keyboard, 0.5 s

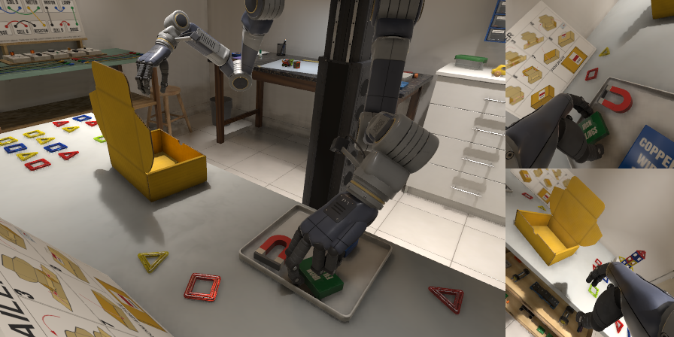R -305 265 1021, -8 99 -15, -48 -17 -86, 57, tips 15 11 124, 23 82 125, 6 83 125, -10 40 66, -21 39 59. L 115 386 390, -1 100 -1, 89 2 45, 59, tips 15 -10 124, 24 -84 125, 6 -84 125, -10 -40 66, -21 -39 60. Base. Camera 1209, 1 47 88, 100 -3 0

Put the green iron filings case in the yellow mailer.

L> a1 f2 x22 thumb 0 -12 0 index 0 12 0 middle 0 12 0
